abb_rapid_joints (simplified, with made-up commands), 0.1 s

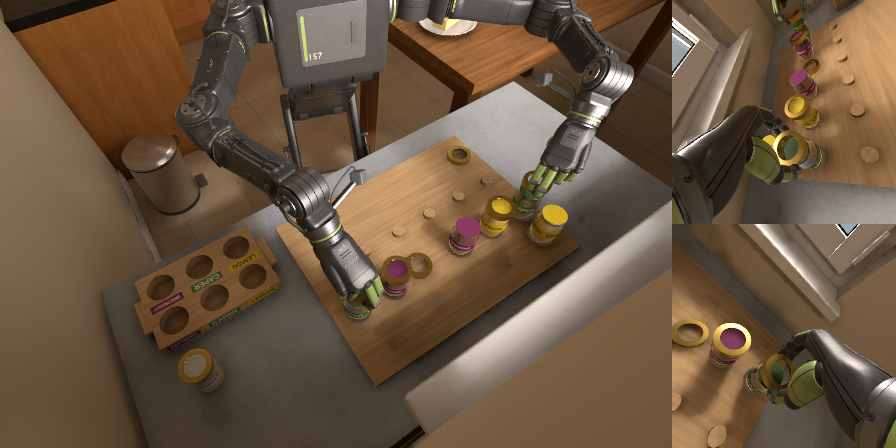R joints 86 20 -77 56 76 -60 7, 683 -90 979, 0 0 -100, 88 48 0, 53, tips 15 13 124, 24 80 125, 6 80 125, -10 42 56, -22 41 51. L joints 82 66 -75 83 105 -65 -33, 535 356 979, 0 0 -100, -69 72 0, 53, tips 15 -13 124, 24 -81 126, 6 -80 125, -10 -43 56, -22 -41 51. Torso joints 398. Base. Camera 979 -170 1650, -55 9 -83, 22 97 -4
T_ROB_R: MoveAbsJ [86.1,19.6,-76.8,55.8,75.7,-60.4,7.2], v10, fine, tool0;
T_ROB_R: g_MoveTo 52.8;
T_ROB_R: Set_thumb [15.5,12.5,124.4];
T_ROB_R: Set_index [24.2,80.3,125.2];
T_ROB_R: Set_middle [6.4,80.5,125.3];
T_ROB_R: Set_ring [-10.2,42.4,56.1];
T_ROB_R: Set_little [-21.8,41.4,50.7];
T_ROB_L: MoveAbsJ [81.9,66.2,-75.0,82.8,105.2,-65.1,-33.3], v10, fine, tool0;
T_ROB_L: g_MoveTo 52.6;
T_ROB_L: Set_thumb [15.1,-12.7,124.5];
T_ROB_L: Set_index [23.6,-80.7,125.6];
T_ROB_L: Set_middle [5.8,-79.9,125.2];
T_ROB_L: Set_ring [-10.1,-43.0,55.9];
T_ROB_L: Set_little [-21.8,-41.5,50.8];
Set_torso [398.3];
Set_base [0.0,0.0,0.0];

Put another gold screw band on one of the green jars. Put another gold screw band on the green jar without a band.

T_ROB_R: MoveAbsJ [84.9,19.5,-76.9,55.7,75.1,-59.4,7.1], v80, fine, tool0;
T_ROB_R: g_MoveTo 38.2;
T_ROB_R: Set_thumb [16.4,28.8,122.5];
T_ROB_R: Set_index [23.5,72.5,124.3];
T_ROB_R: Set_middle [6.2,72.1,123.5];
T_ROB_R: Set_ring [-10.3,42.6,55.8];
T_ROB_R: Set_little [-21.4,41.4,50.7];
T_ROB_L: MoveAbsJ [80.6,65.9,-75.2,82.6,105.0,-63.7,-33.8], v80, fine, tool0;
T_ROB_L: g_MoveTo 38.0;
T_ROB_L: Set_thumb [16.0,-29.5,122.4];
T_ROB_L: Set_index [22.8,-72.2,125.0];
T_ROB_L: Set_middle [5.8,-71.3,123.3];
T_ROB_L: Set_ring [-10.4,-42.4,56.2];
T_ROB_L: Set_little [-21.4,-41.5,50.7];
